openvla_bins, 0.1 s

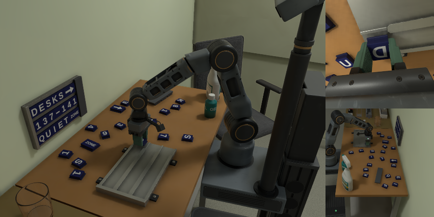R -91 127 1099, 0 87 49, -38 46 -80, 33. Base. Camera 690, 0 -87 -49

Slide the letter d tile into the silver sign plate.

128 128 129 128 128 128 64 128 128 128
